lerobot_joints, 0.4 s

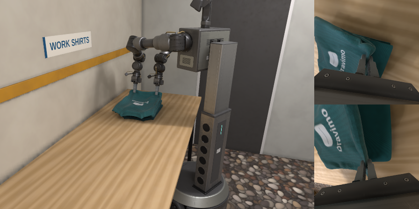R joints 84 -14 -121 86 -44 3 -23, 373 132 128, -16 26 -95, 51 -80 -30, 7. L joints 86 11 -123 72 -74 7 4, 532 233 128, -16 26 -95, 51 -80 -31, 8. Torso joints 886. Base. Camera -1005 1432 749, 68 -64 -35, -68 -73 3
{"right_j1.pos": 83.8, "right_j2.pos": -13.6, "right_j3.pos": -120.6, "right_j4.pos": 85.8, "right_j5.pos": -44.1, "right_j6.pos": 2.6, "right_j7.pos": -22.5, "right_grip.pos": 7, "left_j1.pos": 85.5, "left_j2.pos": 11.0, "left_j3.pos": -123.3, "left_j4.pos": 71.5, "left_j5.pos": -73.9, "left_j6.pos": 7.4, "left_j7.pos": 4.0, "left_grip.pos": 7, "t1.pos": 886.2, "forward.pos": 0.0, "left.pos": 0.0, "turn_left.pos": 0.0}

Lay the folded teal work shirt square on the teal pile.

{"right_j1.pos": 81.4, "right_j2.pos": -9.4, "right_j3.pos": -122.0, "right_j4.pos": 85.1, "right_j5.pos": -40.4, "right_j6.pos": 3.3, "right_j7.pos": -27.4, "right_grip.pos": 4, "left_j1.pos": 82.4, "left_j2.pos": 3.9, "left_j3.pos": -126.1, "left_j4.pos": 59.5, "left_j5.pos": -74.8, "left_j6.pos": 11.2, "left_j7.pos": 0.1, "left_grip.pos": 8, "t1.pos": 886.2, "forward.pos": 0.0, "left.pos": 0.0, "turn_left.pos": 0.0}
